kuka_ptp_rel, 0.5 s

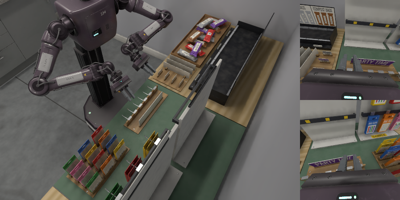R joints 40 55 -74 130 13 -73 -115, 511 -130 191, 84 -1 -54, 2 -100 5, 18. L joints 55 41 -86 130 -35 -100 -53, 465 94 191, 88 17 -45, 19 -98 0, 18. Torso joints 757. Base. Camera 1084 -568 1153, -41 42 -81, 72 69 0

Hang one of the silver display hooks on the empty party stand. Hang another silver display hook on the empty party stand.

R: PTP_REL {A1 -0.33, A2 -6.15, A3 -20.91, A4 -9.43, A5 25.52, A6 14.14, A7 -15.15}
L: PTP_REL {A1 3.23, A2 -5.79, A3 -15.76, A4 -10.29, A5 -1.04, A6 6.02, A7 14.80}
